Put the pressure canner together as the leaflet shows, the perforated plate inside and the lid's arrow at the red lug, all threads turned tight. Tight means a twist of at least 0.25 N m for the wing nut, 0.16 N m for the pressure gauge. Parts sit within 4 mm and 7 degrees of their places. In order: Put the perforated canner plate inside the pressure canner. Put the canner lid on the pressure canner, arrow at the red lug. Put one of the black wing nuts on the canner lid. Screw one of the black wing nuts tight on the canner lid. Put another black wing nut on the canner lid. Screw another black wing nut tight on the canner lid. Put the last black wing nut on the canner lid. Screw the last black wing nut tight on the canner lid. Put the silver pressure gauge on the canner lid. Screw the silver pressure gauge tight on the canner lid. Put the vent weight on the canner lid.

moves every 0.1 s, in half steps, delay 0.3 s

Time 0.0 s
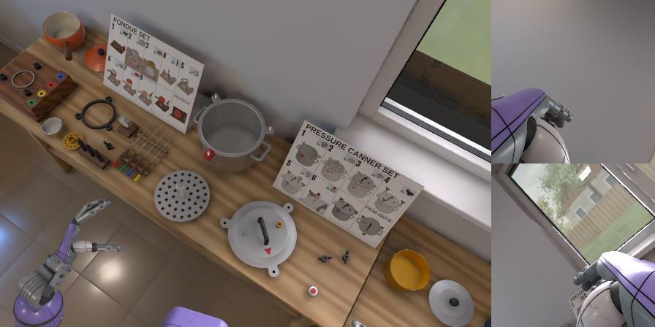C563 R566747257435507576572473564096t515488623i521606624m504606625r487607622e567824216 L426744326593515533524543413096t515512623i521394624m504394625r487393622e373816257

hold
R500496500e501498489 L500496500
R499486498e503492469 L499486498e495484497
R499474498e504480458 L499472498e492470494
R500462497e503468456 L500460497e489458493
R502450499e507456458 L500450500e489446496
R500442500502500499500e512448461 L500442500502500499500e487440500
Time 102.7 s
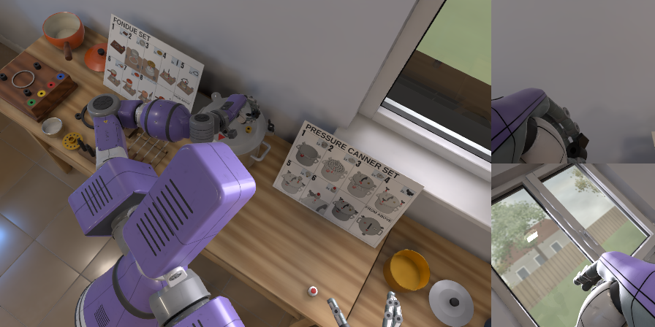C563 R569707275496507600596473506096t515488623i521606624m504606625r487607622e527783222 L513760430552583520489529405014t515468624i524439624m506439625r490457555e412742410

L425544607469444541500
L439562587469452538500
L452574571471462534500
L473566543479476525500
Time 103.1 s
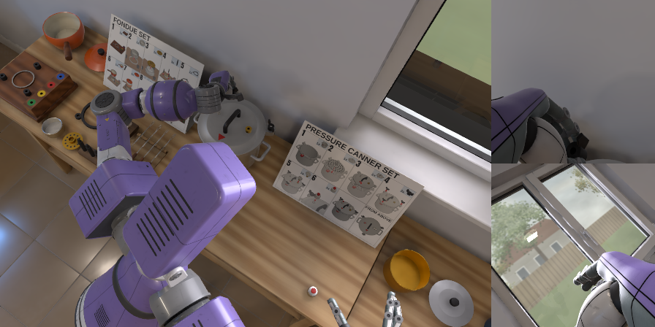C563 R569707275496507600596473506096t515488623i521606624m504606625r487607622e527783222 L498765450524595517519513403014t515468624i524439624m506439625r490457555e420743411

L487550521487488516500
L495530507
L498512501i498508498m501506498
hold
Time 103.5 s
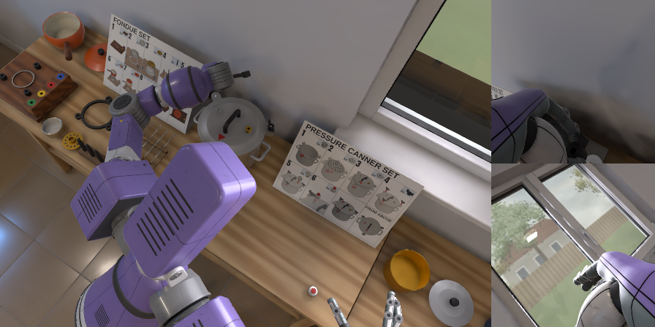C563 R569707276496507600596473506096t515488623i521606624m504606625r487607622e527783222 L489778462501600502541501409014t515468624i524439624m506439625r490457555e430747412

hold
hold
hold
hold
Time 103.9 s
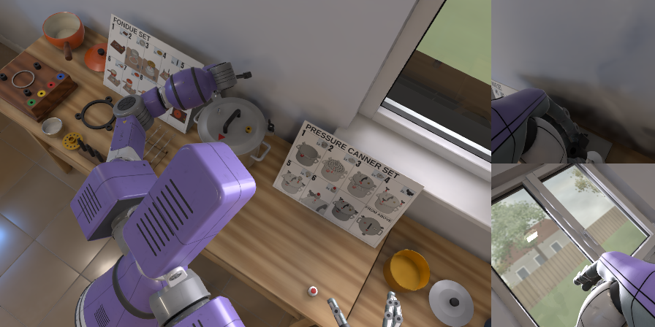C563 R569707275496507600596473506096t515488623i521606624m504606625r487607622e527783222 L488780463499600501541501409014t515468624i523439625m507438625r490457555e430748412

L502500499
hold
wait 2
L500508500
L500516500
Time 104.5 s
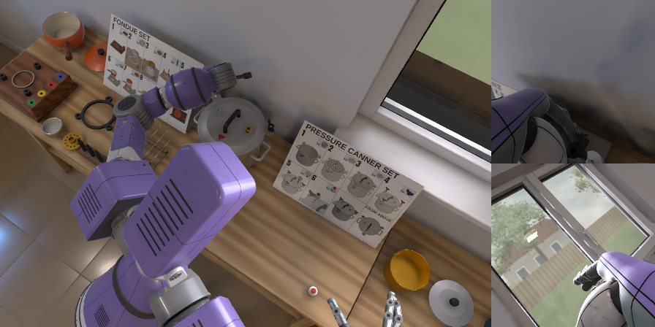C563 R569707275496507600596473506096t515488623i521606624m504606625r487607622e527783222 L488780463499600501541501409014t515468624i523439625m507438625r490457555e430748412

L499520498502500499500
L500518500
L500516500
L500514500
hold
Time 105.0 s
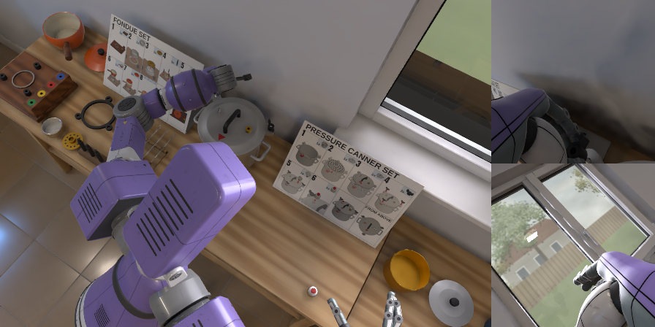C563 R569707276496507600596473506096t515488623i521606624m504606625r487607622e527783222 L488783462500600502541502409014t515468624i523439625m507438625r490457555e429749411

hold
hold
L500506500
L500512500500504500500
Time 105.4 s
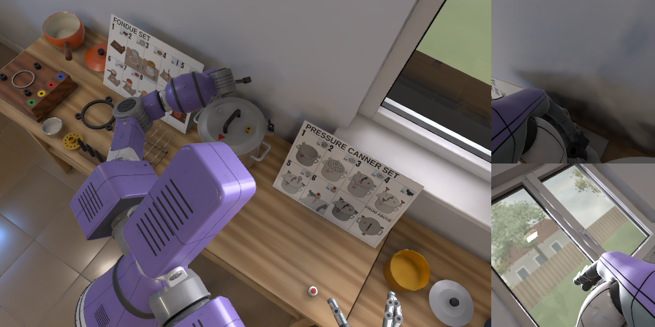C563 R569707275496507600596473506096t515488623i521606624m504606625r487607622e527783222 L488786462500600502541502409014t515468624i523439625m507438625r490457555e429750411

L500510500500524500500
L498504501500548500500e446474501
L498504501500574500500
L498502501498590501500
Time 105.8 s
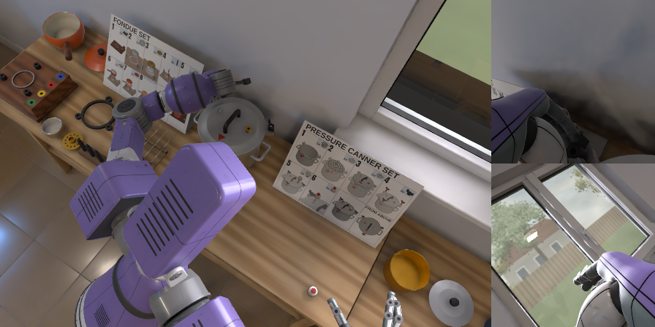C563 R569707275496507600596473506096t515488623i521606624m504606625r487607622e527783222 L488787462500600502536502407014t515468624i523439625m507439625r490457555e427750411

L498502501497600500500
L498504501499604498500
L498502501500594497500
L498502501500580497500
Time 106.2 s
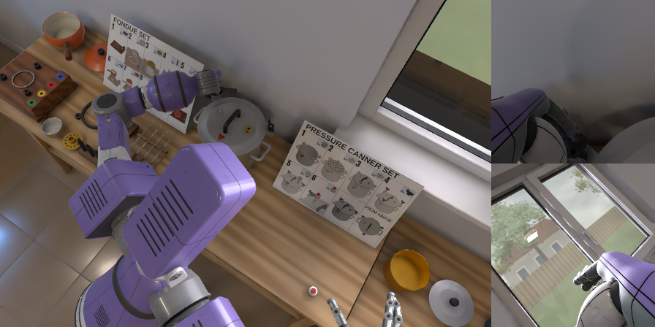C563 R569707275496507600596473506096t515488623i521606624m504606625r487607622e527783222 L488787462500600501477501403014t515468624i523439625m507439625r490457555e412740410

L500502503500548500500
L501502502500518500500
L500502500
hold
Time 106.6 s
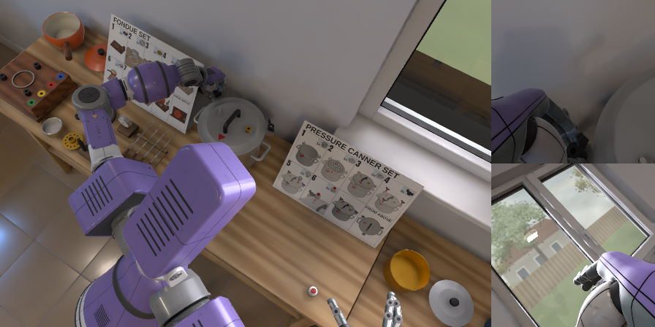C563 R569707275496507600596473506096t515488623i521606624m504606625r487607622e527783222 L488787463501600501430502429014t516468624i523439625m507439625r490457555e405733408

Lt500489497i499506498m499504499
Lt500496499i500502499m500502499
Lt500501500i500499500m500499500
Lt500501500i500499500
Lt500502500i500498500m500498500
Lt500502500i500498500m500497500
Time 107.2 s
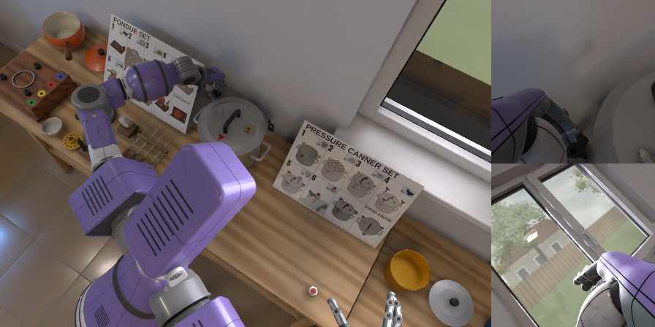C563 R569707275496507600596473506096t515488623i521606624m504606625r487607622e527783222 L488787463501600501429502430016t516470624i523438625m506438625r490457555e405732408

Lt500506500i500494500m500493500r500501502
Lt499511500i500489500m500488500r500501505
Lt499513500i500486500m500486500r500503506
Lr500502506
Lr500501505
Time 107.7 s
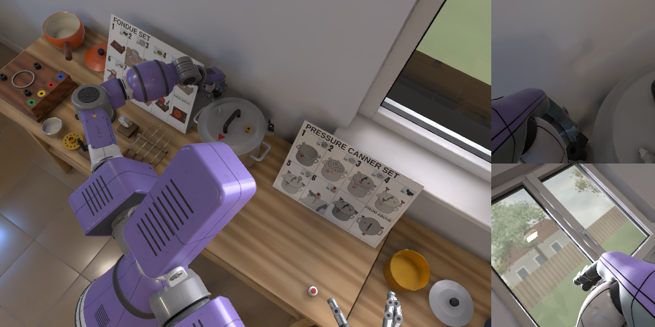C563 R569707275496507600596473506096t515488623i521606624m504606625r487607622e527783222 L488787463501600501429501430026t516474624i523433625m506433625r490458557e405733408

Lr500500504
hold
hold
L501498502500504500500
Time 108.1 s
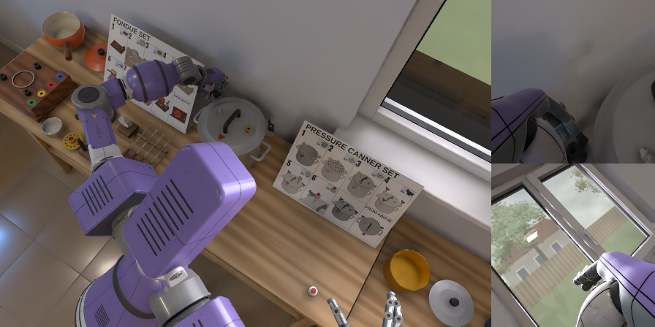C563 R569707275496507600596473506096t515488623i521606624m504606625r487607622e527783222 L488787463501600501429501430049t515485624i523421625m507421625r490460565e405733408

L505488512498528501500
L509480521498554504500
L514484523500572503500
L513494518500580500500
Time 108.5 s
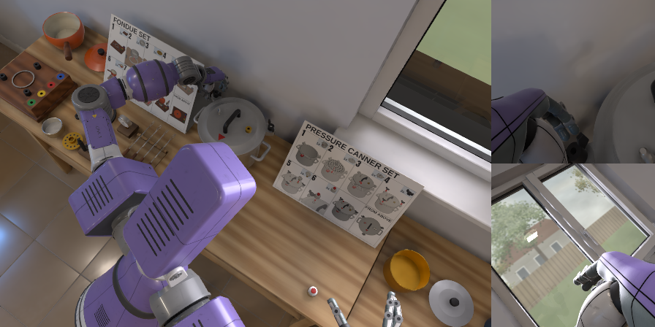C563 R569707275496507600596473506096t515488623i521606624m504606625r487607622e527783222 L489786464501600500420500440050t515485624i523421625m507421625r490460566e406733409

L517500512500586500500
L526502507501592502500
L534502498501594502500
L538502484501586502500t497499500
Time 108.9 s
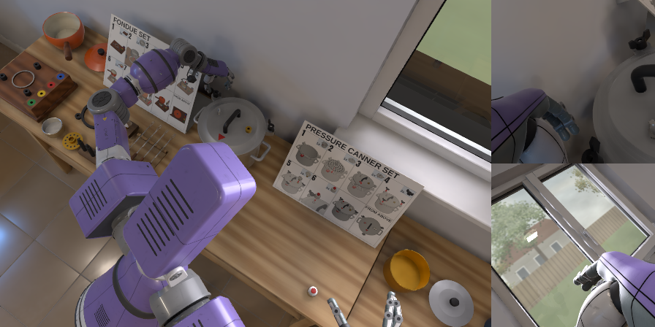C563 R569707275496507600596473506096t515488623i521606624m504606625r487607622e527783222 L491784467500600499401500484050t517486624i523421625m507421625r490460566e419742411

L541500471501572502500t497498500
L535500463501540502500t497497500
L524500460t497496500
L503502456t499495500
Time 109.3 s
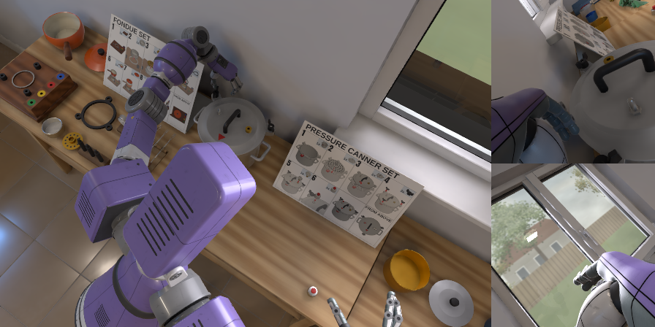C563 R569707276496507600596473506096t515488623i521606624m504606625r487607622e527783222 L498785464500600500410500543053t516489624i523421625m507421625r490460566e445740414

L487500456500500500500t501494500e428520498
L471502465t503494500
L460502476t505495500
L453502497
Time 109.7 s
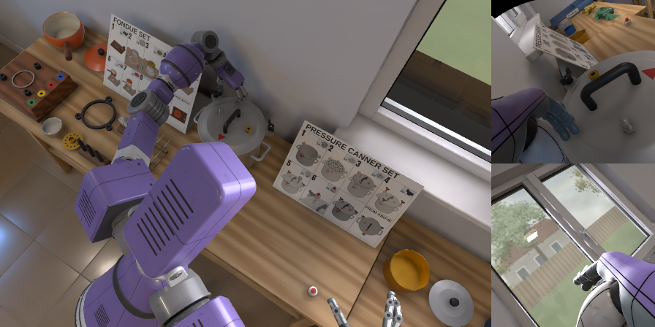C563 R569707276496507600596473506096t515488623i521606624m504606625r487607622e527783222 L499785455500600501413499549050t510486624i523421625m507421625r490460566e437744413

L456502516t505501500
L466502534t504504500
L480502545t503506501
L500502547t501507501
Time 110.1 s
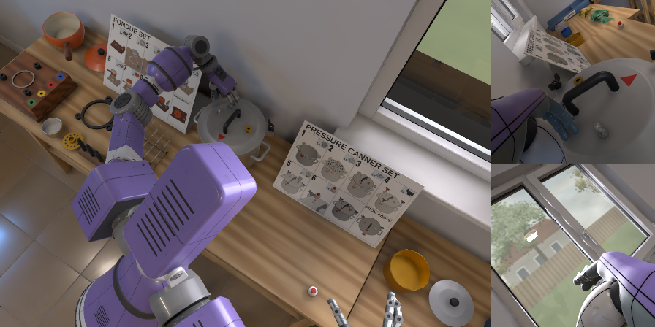C563 R569707275496507600596473506096t515488623i521606624m504606625r487607622e527783222 L491785455500600500413500549043t516479624i523421625m507421625r490460566e428744413

L519502542t498507501
L534502529t497506500
L543500514t495505500
L546498496t494502499
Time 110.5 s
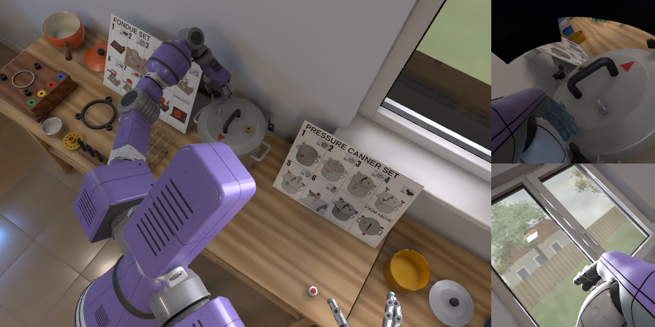C563 R569707275496507600596473506096t515488623i521606624m504606625r487607622e527783222 L491785463500600499413500549048t520484625i523421625m507421625r490460566e439741414

L540500480
L529500466t495496499
L514500457t497493500
L494500455t499491500
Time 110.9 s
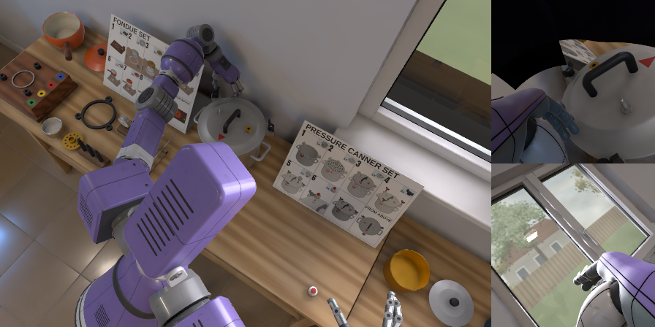C563 R569707276496507600596473506096t515488623i521606624m504606625r487607622e527783222 L500785462499600500413500549057t515493624i523421625m506421625r490460566e447740414

L477500459t502491500
L463500474t504492500
L454502489t506495501
L453502513t506499501
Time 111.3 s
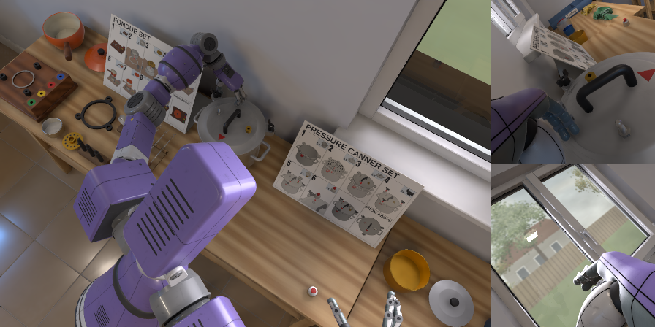C563 R569707276496507600596473506096t515488623i521606624m504606625r487607622e527783222 L498785454500600501413499549049t509484623i523421625m507421625r490460566e435745413

L462502529t506502501
L476502543t504505501
L494504546t502507501
L516502544t499508500
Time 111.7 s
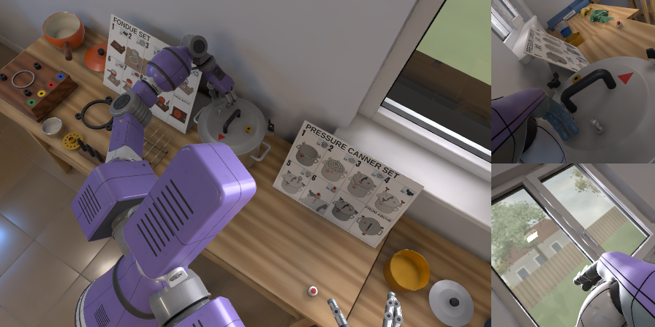C563 R569707275496507600596473506096t515488623i521606624m504606625r487607622e527783222 L491785455500600500413500549043t516478624i523421625m507421625r490460566e429745413

L531500534t497507500
L542500517t496506500
L547500500t495503500
L543500483t494500500
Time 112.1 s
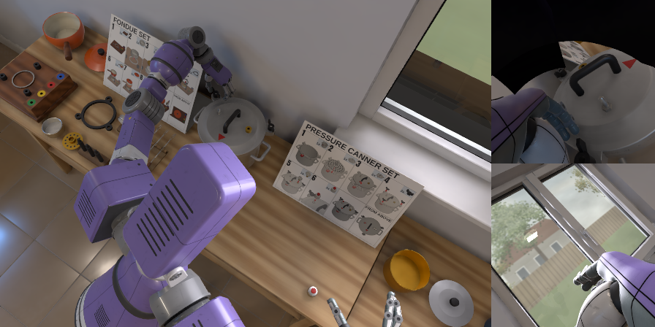C563 R569707275496507600596473506096t515488623i521606624m504606625r487607622e527783222 L492785464500600499413500549050t520486625i523421625m507421625r490460566e443740414

L533500470t494497499
L515500459t495494499e445530499
L499500454t498492499
L480500457t501491500
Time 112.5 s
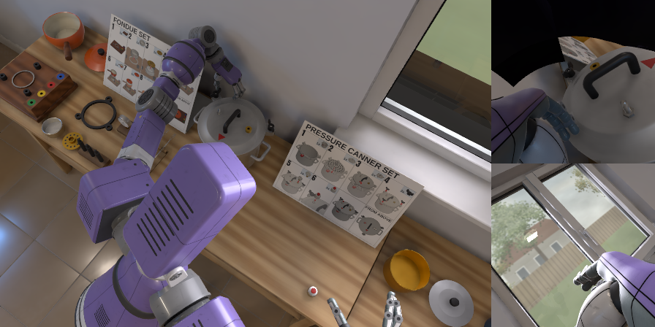C563 R569707276496507600596473506096t515488623i521606624m504606625r487607622e527783222 L501785460499600500413499549057t513493624i523421625m507421625r490460566e446742413

L466500468t504492500
L456500487t506494501
L452502508t507498501
L459502526t506502501
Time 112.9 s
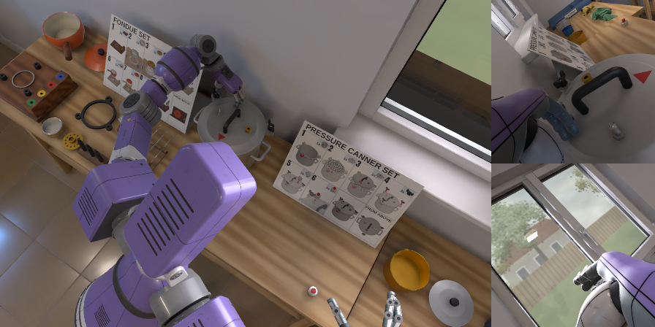C563 R569707275496507600596473506096t515488623i521606624m504606625r487607622e527783222 L497785453500600501413499549046t510482623i523421625m507421625r490460566e432745413

L472502539t505505501
L493502548t502507501
L510502546t500507500
L529502535t498507500
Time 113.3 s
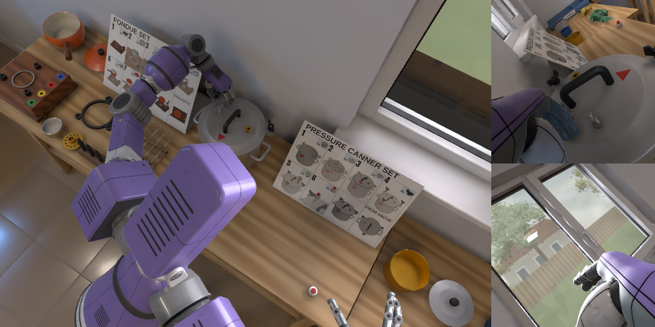C563 R569707275496507600596473506096t515488623i521606624m504606625r487607622e527783222 L490785457500600500413500549043t518479624i523421625m506421625r490460566e430744413

L538500521t496506500
L547500503t494504500
L545500489t494501500
L537500472t493498500
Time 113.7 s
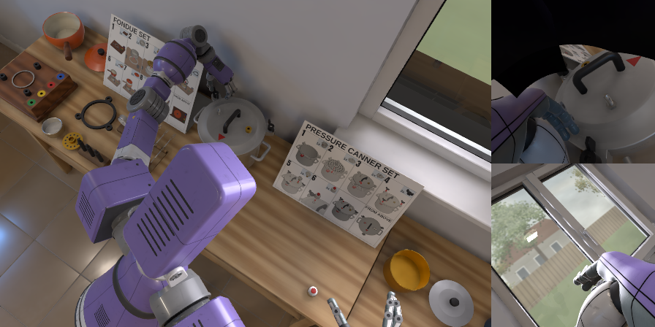C563 R569707275496507600596473506096t515488623i521606624m504606625r487607622e527783222 L494786464500600499413500549052t520488625i523421625m507421625r490460566e445739414

L521500459t495495499
L500500456t497492499
L483500457t500491500
L468500467t504492500
